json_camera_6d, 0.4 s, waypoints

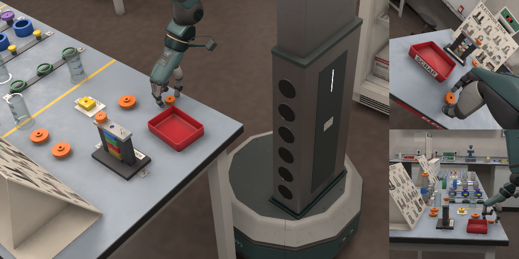R -67 -83 1469, 10 72 69, -73 52 -44, 22, tips 15 21 124, 15 73 125, 7 44 72. Base. Camera 1826, -10 -72 -69
{"arm": {"position": [-0.067, -0.083, 1.469], "rotation": [0.676, 0.461, -0.575, -0.731, 0.524, -0.438], "gripper": 0.022, "thumb": [0.015, 0.021, 0.124], "index": [0.015, 0.073, 0.125], "middle": [0.007, 0.044, 0.072]}, "base": [0.000, 0.000, 0.000]}

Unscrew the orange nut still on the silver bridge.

{"arm": {"position": [-0.090, -0.135, 1.395], "rotation": [0.676, 0.461, -0.575, -0.730, 0.524, -0.438], "gripper": 0.024, "thumb": [0.015, 0.019, 0.124], "index": [0.015, 0.074, 0.125], "middle": [0.007, 0.044, 0.074]}, "base": [0.000, 0.000, -0.001]}
